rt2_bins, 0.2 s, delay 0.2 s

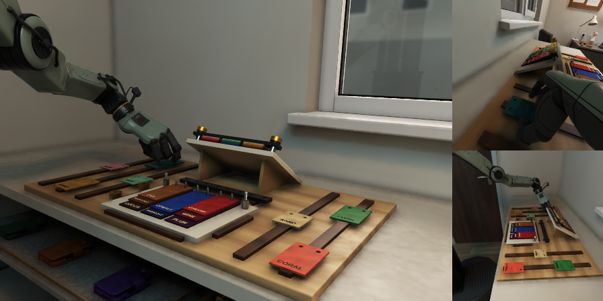R 780 -34 37, 42 -13 -90, -30 -95 0, 35, tips 21 19 135, 21 94 137, 8 52 90, -13 49 79. Camera -167 -533 277, 93 31 -20, 32 -95 3

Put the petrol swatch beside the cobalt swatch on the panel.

0 127 128 124 128 128 128 176 128 128 128 128 128 128 128 128 128 128 128 128
